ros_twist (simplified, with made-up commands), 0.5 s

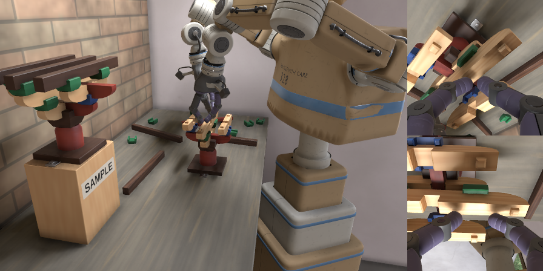R 348 -90 187, -22 13 -97, -51 -86 0, 27, tips 0 -22 146, 0 22 146. L 404 8 186, 6 -25 -97, 97 24 0, 4, tips 0 10 146, 0 -10 147. Base. Camera 673 848 487, -28 -88 -37, -95 30 1

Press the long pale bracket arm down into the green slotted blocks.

right_twist: {linear: {x: -0.001, y: 0.000, z: 0.000}, angular: {x: 0.00, y: 0.00, z: 0.00}}
right_gripper: {position: 0.018}
right_thumb: {thumb_x: 0.000, thumb_y: 0.009, thumb_z: 0.001}
right_index: {index_x: 0.000, index_y: -0.008, index_z: 0.000}
left_twist: {linear: {x: 0.001, y: 0.002, z: 0.001}, angular: {x: 0.00, y: 0.00, z: 0.00}}
left_gripper: {position: 0.004}
left_thumb: {thumb_x: 0.000, thumb_y: 0.000, thumb_z: 0.000}
left_index: {index_x: 0.000, index_y: 0.000, index_z: 0.000}
cmd_vel: {linear: {x: 0.000, y: 0.000}, angular: {z: 0.000}}
